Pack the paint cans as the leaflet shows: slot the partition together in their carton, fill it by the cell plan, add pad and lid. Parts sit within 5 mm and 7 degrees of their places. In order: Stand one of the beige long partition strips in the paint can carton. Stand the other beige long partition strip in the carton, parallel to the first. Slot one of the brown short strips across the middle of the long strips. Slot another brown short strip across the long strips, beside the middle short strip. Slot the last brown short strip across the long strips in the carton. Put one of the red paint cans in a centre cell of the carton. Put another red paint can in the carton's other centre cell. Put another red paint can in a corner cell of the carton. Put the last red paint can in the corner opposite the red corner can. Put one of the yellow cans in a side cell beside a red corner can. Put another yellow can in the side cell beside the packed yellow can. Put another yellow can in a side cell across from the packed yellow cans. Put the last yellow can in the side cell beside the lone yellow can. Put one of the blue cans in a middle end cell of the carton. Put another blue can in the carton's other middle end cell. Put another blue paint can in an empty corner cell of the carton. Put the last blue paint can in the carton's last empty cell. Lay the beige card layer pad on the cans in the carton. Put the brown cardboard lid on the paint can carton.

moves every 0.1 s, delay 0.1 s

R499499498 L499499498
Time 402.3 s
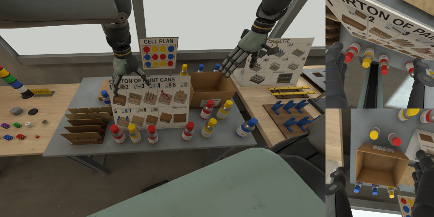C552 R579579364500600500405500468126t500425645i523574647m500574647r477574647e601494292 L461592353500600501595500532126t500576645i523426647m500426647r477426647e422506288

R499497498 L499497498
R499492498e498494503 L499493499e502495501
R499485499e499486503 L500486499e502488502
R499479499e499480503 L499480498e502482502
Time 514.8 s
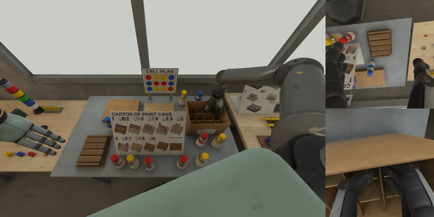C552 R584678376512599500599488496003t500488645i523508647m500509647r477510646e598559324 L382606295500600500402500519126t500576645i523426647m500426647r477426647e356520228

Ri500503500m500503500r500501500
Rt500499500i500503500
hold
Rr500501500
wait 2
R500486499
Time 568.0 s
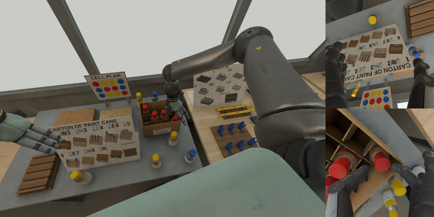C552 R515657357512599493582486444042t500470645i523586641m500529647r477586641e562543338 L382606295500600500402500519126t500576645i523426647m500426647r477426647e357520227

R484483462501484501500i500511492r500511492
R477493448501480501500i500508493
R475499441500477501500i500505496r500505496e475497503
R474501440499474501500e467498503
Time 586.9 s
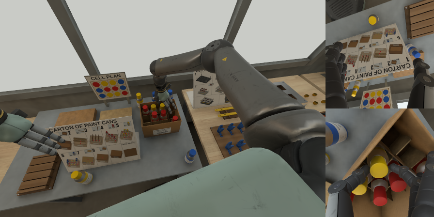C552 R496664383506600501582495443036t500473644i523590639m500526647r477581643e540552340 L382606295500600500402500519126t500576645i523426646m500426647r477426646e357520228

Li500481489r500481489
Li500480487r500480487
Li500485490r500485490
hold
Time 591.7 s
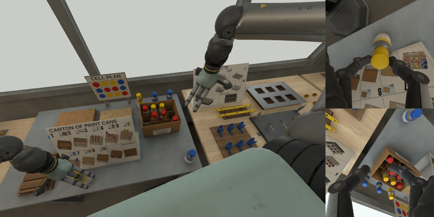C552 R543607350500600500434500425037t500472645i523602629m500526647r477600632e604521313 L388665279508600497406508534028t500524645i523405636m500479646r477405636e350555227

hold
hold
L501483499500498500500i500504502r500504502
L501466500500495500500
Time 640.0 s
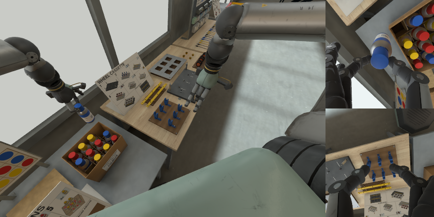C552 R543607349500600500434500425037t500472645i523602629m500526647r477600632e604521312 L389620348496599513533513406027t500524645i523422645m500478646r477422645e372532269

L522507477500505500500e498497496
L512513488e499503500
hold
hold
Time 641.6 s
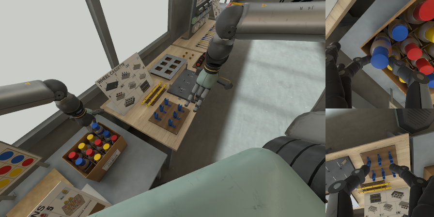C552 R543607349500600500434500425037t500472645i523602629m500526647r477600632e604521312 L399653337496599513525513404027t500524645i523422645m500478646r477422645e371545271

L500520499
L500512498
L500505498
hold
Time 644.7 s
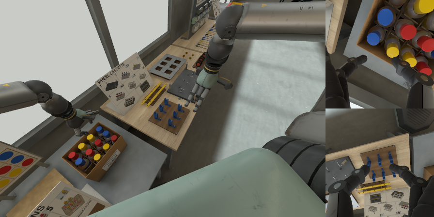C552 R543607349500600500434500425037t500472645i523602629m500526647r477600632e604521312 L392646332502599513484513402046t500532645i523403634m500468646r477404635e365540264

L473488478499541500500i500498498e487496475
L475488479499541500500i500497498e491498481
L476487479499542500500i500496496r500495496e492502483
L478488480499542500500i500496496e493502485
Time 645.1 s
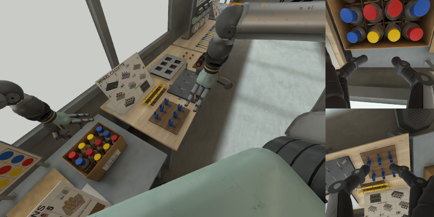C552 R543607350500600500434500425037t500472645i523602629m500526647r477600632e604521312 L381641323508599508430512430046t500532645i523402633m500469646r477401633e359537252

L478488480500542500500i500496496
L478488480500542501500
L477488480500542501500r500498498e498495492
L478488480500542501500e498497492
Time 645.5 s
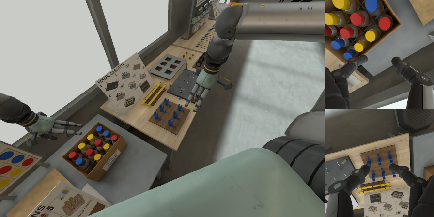C552 R543607350500600500434500425037t500472645i523602629m500526647r477600632e604521313 L371636314511599502402511484046t500532645i523398629m500469646r477399631e356536245

L477488479500542501500e499494493
L476488478500541501500e500489493
L475487477500541500500
L473486475500542500500
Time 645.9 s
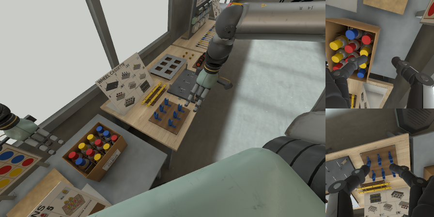C552 R543607350500600500434500425037t500472645i523602629m500526647r477600632e604521313 L360631306509600496411510544046t500532645i523397629m500469646r477399631e355534240

L473485475501540501500
L476487478501532501500
L480490481500524500500
L489494489500513500500
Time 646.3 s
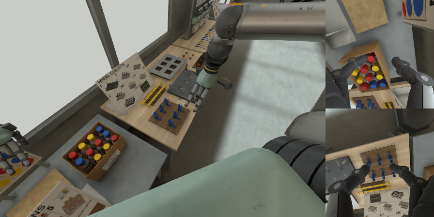C552 R543607350500600500434500425037t500472645i523602629m500526647r477600632e604521313 L349625296505600493446509583046t500532645i523397629m500469646r477399631e354531232

L498497497
L501499499
hold
hold
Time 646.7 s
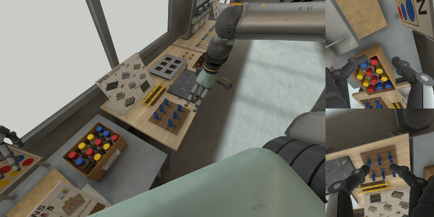C552 R543607350500600500434500425037t500472645i523602629m500526647r477600632e604521313 L347625294505600493452509587046t500532645i523397629m500469646r477399631e354530230

hold
hold
L501499499
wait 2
B500500503
B500501511
B499503523
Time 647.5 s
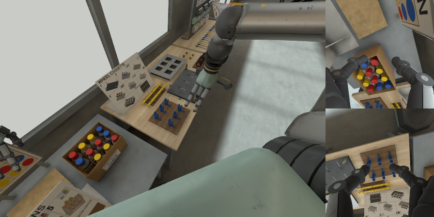C552 R543607350500600500434500425037t500472645i523602629m500526647r477600632e604521313 L347625294504600493451509587046t500532645i523397629m500469646r477399631e353530230

L500499498500501500500 B499505535
B498506546
B498507556
B498508564
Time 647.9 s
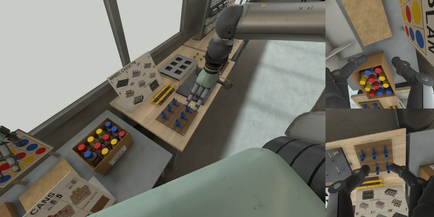C552 R542607350500600500434500425037t500472645i523602629m500526647r477600632e604521312 L347624294504600492452509587046t500532645i523397629m500469646r477399631e353530230

B498508570
B497508575
B497509577
B497509577
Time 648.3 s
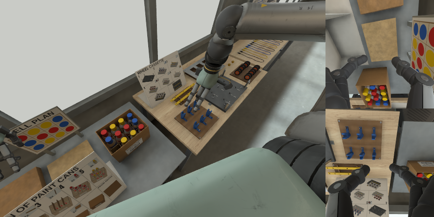C552 R543607350500600500434500425037t500472645i523602629m500526647r477600632e604521312 L347624294504600492452509587046t500532645i523397629m500469646r477399631e354530230

B497509575
B497509572
B498508566
B498507557
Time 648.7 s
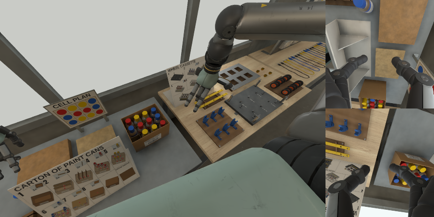C552 R543607350500600500434500425037t500472645i523602629m500526647r477600632e604521313 L347624294504600492452509587046t500532645i523397629m500469646r477399631e354530230

B499506548
B499504538
B499503527
B499502514
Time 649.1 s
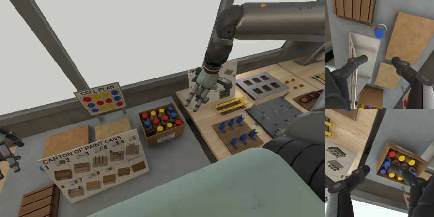C552 R543607350500600500434500425037t500472645i523602629m500526647r477600632e605521313 L347625294505600493452509587046t500532645i523397629m500469646r477399631e354530230

hold
hold
hold
hold
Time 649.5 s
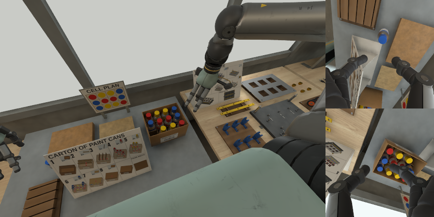C552 R543607350500600500434500425037t500472645i523602629m500526647r477600632e604521313 L347624295504600493452509587046t500532645i523397629m500469646r477399631e354530230

hold
hold
L502513502
L504528506
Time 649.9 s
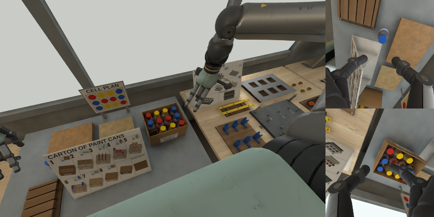C552 R543607350500600500434500425037t500472645i523602629m500526647r477600632e604521313 L347624294504600492452509587046t500532645i523397629m500469646r477399631e354530230

L504542506500501500500e499520516
L503550504e498529515
L502545500e498529510
L500533499
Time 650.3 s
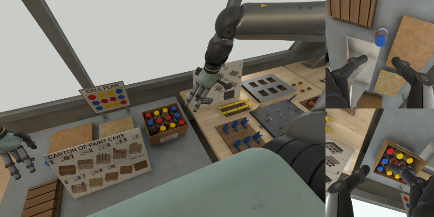C552 R543607350500600500434500425037t500472645i523602629m500526647r477600632e604521313 L348641297504600492453509588046t500532645i523397629m500469646r477399631e353538236

L500517499
hold
L502499499
hold
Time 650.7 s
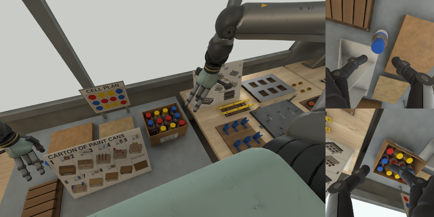C552 R543607350500600500434500425037t500472645i523602629m500526647r477600632e604521313 L348651297504600492453509588046t500532645i523397629m500469646r477399631e353544238

L501501499t500499500m500501500r500498498
L500509497t500498500i500501501m500504500r500499499e500509502
L501517494t500493499i500503503m500510498r500501500e499515500
L501522493t500499500i500500501m500501500r500498498
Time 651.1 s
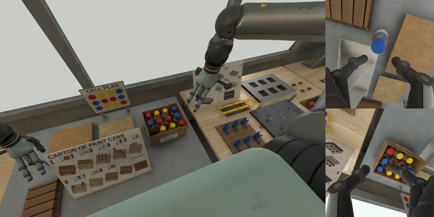C552 R543607350500600500434500425037t500472645i523602629m500526647r477600632e604521313 L348652297504600492453509588044t500532645i523397629m500470646r477399631e353545237

L501523494r500496496
L501521496i500499499r500497498
L501516498r500497498
L501508499i500498498r500496497
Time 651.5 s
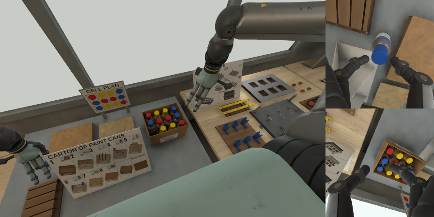C552 R543607350500600500434500425037t500472645i523602629m500526647r477600632e604521313 L348662295504600492453509588041t500530645i523399630m500472646r477400632e353550238

Lr500498498
hold
Lt500499500i500498498m500501500
Lt500495500m500505500
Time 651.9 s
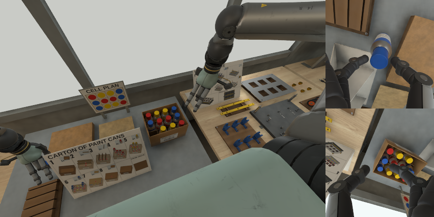C552 R543607350500600500434500425037t500472645i523602629m500526647r477600632e604521313 L348665295504600492453509588042t500531645i523400631m500471646r477398630e353551238

Lt500492500m500508500
Lt500489500m500511500
Lt500498500m500503500
Lt500496498i500499499m500508497r500504503
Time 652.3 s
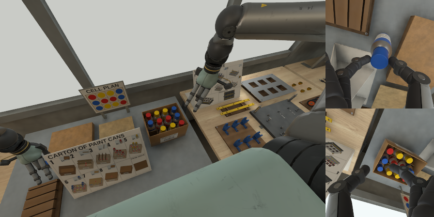C552 R543607350500600500434500425037t500472645i523602629m500526647r477600632e604521313 L348665295504600492453509588030t500525645i523400632m500477647r477398629e353551238

Lt500492497i500503502m500516494r500506505
Lt500489496i500506504m500518493r500506505
Lt500487496i500506505m500518494r500506505
Li500504503r500506505
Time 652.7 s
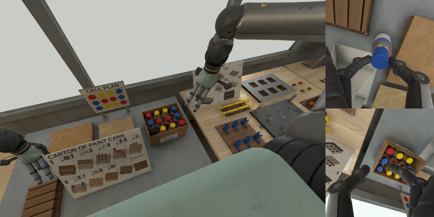C552 R543607350500600500434500425037t500472645i523602629m500526647r477600632e604521313 L348665295504600492453509588028t500524644i523406636m500478646r477402633e353551238

Li500502501r500507505
Lr500507504
Li500502501m500518494r500506504
L501497499500501500500i500504502r500507504
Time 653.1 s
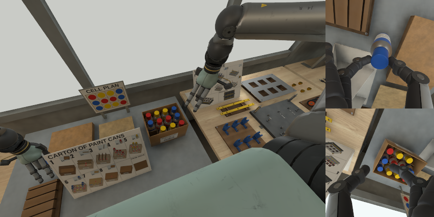C552 R543607350500600500434500425037t500472645i523602629m500526647r477600632e604521313 L348665295504600492453509588028t500524644i523411640m500478646r477410639e353551238

L501484500500503500500i500505503r500507504
L501468501500505500500
L504451503500510500500i500505503r500504502
L507441506500515500500
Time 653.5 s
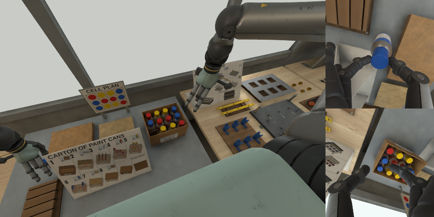C552 R543607350500600500434500425037t500472645i523602629m500526647r477600632e605521312 L349658295504600492457509590028t500524644i523415642m500478646r477417643e353549236

L512437513500518500500i500502501r500503501
L517440519500520499500
L524447528500522499500e513466528
L529456535499523500500e519463538
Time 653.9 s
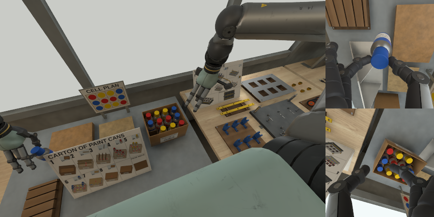C552 R543607350500600500434500425037t500472645i523602629m500526647r477600632e604521313 L353633301502600492481508598028t500524644i523418644m500478646r477421645e353539237

L534466542500524500500i500501500r500501500e526464546
L538476546500525499500e530472549
L539485547500526499500e533483551
L542492548500527499500i500503501
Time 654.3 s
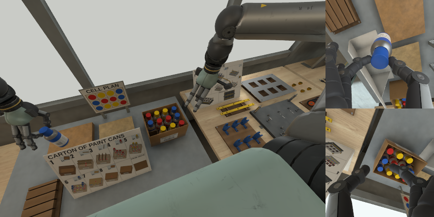C552 R543607350500600500434500425037t500472645i523602629m500526647r477600632e604521313 L367618317500600491517509598028t500524644i523419644m500478646r477422645e363524253

L544497546500527499500
L547498544500528499500
L550498538500528499500
L554498533500528499500
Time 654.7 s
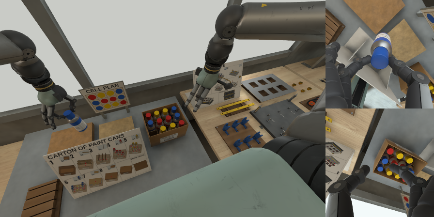C552 R543607349500600500434500425037t500472645i523602629m500526647r477600632e604521312 L386616338497600491555509583028t500524644i523422645m500478646r477422645e379521273

L557498525501528499500
L560498518501528499500
L563498509500527500500
L564498502500527500500
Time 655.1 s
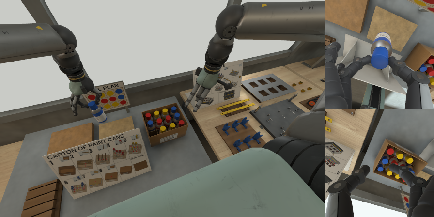C552 R543607349500600500434500425037t500472645i523602629m500526647r477600632e604521312 L411616349494600492584509553028t500524644i523422645m500478646r477422645e396520285

L562498494500526499500e532491511
L562498489500525499500
L561498484500525499500
L560498480500524499500
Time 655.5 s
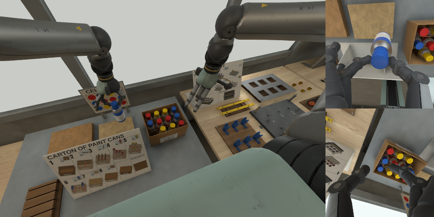C552 R542607349500600500434500425037t500472645i523602629m500526647r477600632e604521312 L439616348491599495598509516028t500524644i523422645m500478646r477422645e410516290

L561498480500522499500
L560498480500520500500
L558500480500519500500
L555504482499517500500e535506507
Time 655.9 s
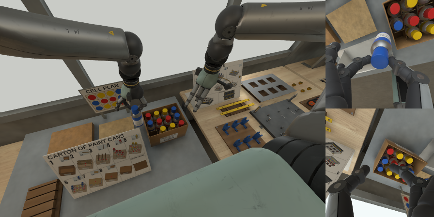C552 R542607349500600500434500425037t500472645i523602629m500526647r477600632e604520312 L465616340490599497598509482028t500524644i523422645m500478646r477422645e423514293

L538511487499512499500
L520517492500508499500
L506512496
hold
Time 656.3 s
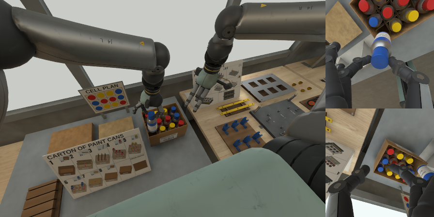C552 R542607349500600500434500425037t500472645i523602629m500526647r477600632e603520312 L482621334490599499592509463028t500524644i523422645m500478646r477422645e434517295

L499499498500500500500
hold
L499500498
L497509500
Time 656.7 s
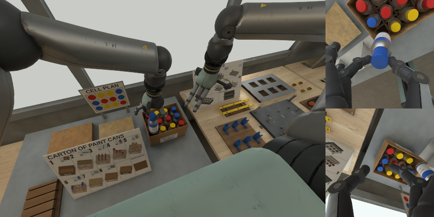C552 R542607349500600500434500425037t500472645i523602629m500526647r477600632e604520312 L483622334490599499592509462028t500524644i523422645m500478646r477422645e435518295

L494520501
L495530500
L497536499
L500539498
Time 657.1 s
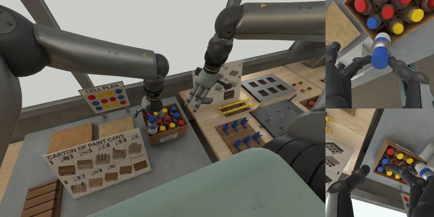C552 R542607350500600500434500425037t500472645i523602629m500526647r477600632e603520312 L481631335490599498592509462028t500524644i523422645m500478646r477422645e435523297

L500540498e505535509
L500540499500500500500e502541508
L500540499499500501500e503546507
L499534499499500501500e505539504
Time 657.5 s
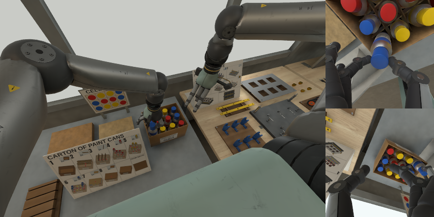C552 R542607349500600500434500425037t500472645i523602629m500526647r477600632e603520312 L482649335489599498592509462028t500524644i523422645m500478646r477422645e436537301

L499528498e504529503
L499520498e503521501
L500511498e502514500
L500505498e501510500
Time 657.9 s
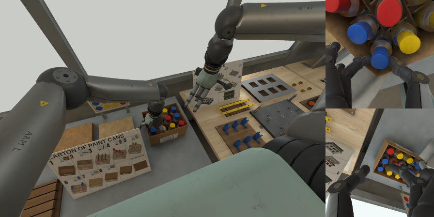C552 R542607349500600500434500425037t500472645i523602629m500526647r477600632e603520312 L482662335488599497592509462028t500524644i523422645m500478646r477422645e437551302

Le501504500
hold
L499499499
L499500499t500491498m500514496
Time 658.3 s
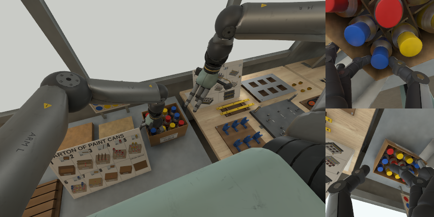C552 R542607349500600500434500425037t500472645i523602629m500526647r477600632e603520312 L482663335488599497592510462028t500524644i523420644m500478646r477422645e437553302

Lt500497499i500501500m500505499
Lt500501500i500500501m500499500
Li500500501
Li500501500m500499500
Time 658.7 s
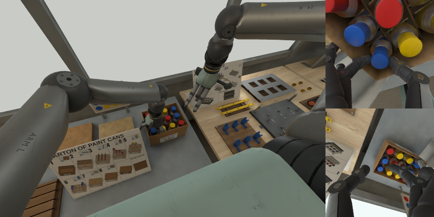C552 R542607350500600500434500425037t500472645i523602629m500526647r477600632e603520312 L482663335488599497592510462029t500525645i523420644m500478646r477422645e437553302

Lt500501500i500499499m500499500
Lt500501500m500497500r500498499
Lt500501500i500500499
Lm500496500
Li500501500m500496500
Li500501501m500495500
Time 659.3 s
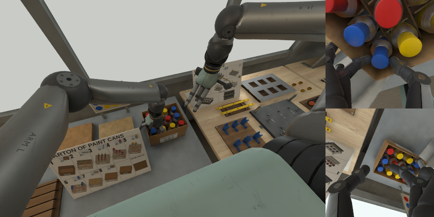C552 R542607349500600500434500425037t500472645i523602629m500526647r477600632e603520312 L482663335488599497592510462032t500527645i523419643m500477646r477421644e437553302

Li500502501
hold
Li500501501m500495501
Li500501501
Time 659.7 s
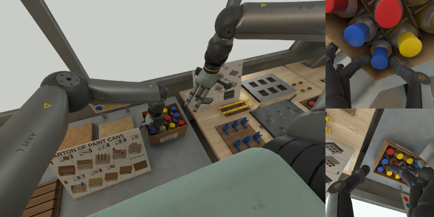C552 R542607349500600500434500425037t500472645i523602629m500526647r477600632e603520312 L482663335488599497592510462033t500527645i523420643m500476646r477421644e437553302

L499498499
L499488499i500501501
L499477498
L499473498i500493497m500499500r500493497
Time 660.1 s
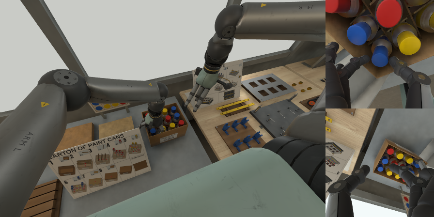C552 R542607349500600500434500425037t500472645i523602629m500526647r477600632e603520312 L481660335488599497592510462037t500527645i523420644m500472646r477421644e437552302

L500476498t500501500i500486492m500502500r500485492
L500485498i500484489r500484490
L500494499i500486490r500485490
Li500490492r500490492
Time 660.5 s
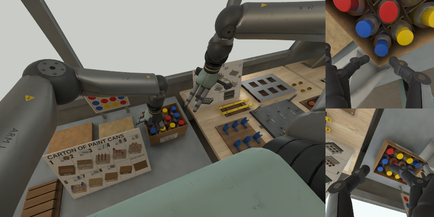C552 R542607349500600500434500425037t500472645i523602629m500526647r477600632e603520312 L482652335488599497592510462036t500528645i523407636m500473646r477407637e435545302

Lr500493495
Li500497497
Li500498498r500496496
Lr500497497
L498500498r500497497
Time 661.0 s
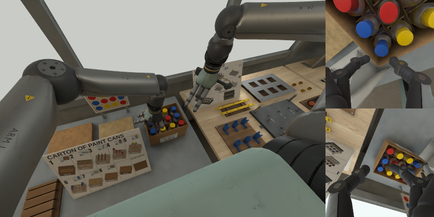C552 R542607349500600500434500425037t500472645i523602629m500526647r477600632e603520312 L482652335488599497592509462036t500528645i523398630m500474646r477400631e435545302

Lr500496497
hold
Lr500497497
Lr500499499
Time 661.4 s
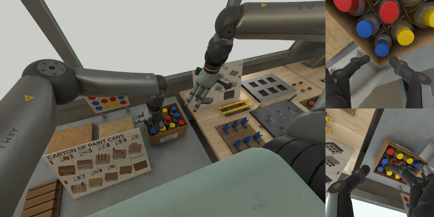C552 R542607349500600500434500425037t500472645i523602629m500526647r477600632e603520312 L481652335488599497592509462036t500528645i523398629m500474646r477397629e435545302

Lt500503501i500501501m500497501r500502501
Lt500514504i500507506m500486504r500508507
Lt500527505i500517513m500474504r500518513
Lt500540501i500524515m500461500r500524515
Lt500535498i500521512m500464497r500521512
